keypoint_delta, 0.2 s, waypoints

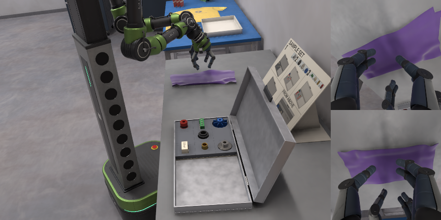R 121 673 1482, 0 100 0, -100 0 10, 44, tips 0 -31 145, 12 30 146, -12 30 146. L 117 674 1583, 0 100 -2, 82 -1 -58, 44, tips 0 31 146, 12 -30 147, -12 -30 147. Base. Camera 778, -6 53 85, 99 12 0

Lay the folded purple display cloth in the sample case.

R494508501504500503495500502t500500500i500500500m500500500 L503508501500499506506499499t500500500i500500500m500500500 B500500501
